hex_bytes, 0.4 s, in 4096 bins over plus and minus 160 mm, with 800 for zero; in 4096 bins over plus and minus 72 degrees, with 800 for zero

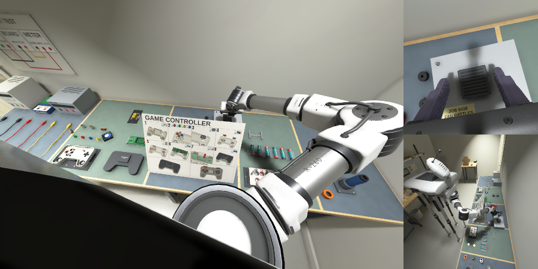R 154 546 562, 4 84 54, 100 0 -9, 66. Base. Head 21 54. Camera 658, 0 80 59, 100 0 0

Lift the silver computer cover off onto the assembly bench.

73080D965800800800673800800800800800
